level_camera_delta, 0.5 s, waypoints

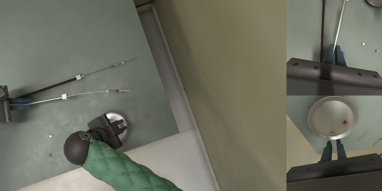R -69 870 -31, 44 86 25, -50 0 87, 15. L -381 853 40, 48 87 8, 17 0 -98, 7. Camera 1677, 1 100 8, 100 -1 0

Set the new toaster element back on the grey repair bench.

R500505497500493501500 L500500500500499500493
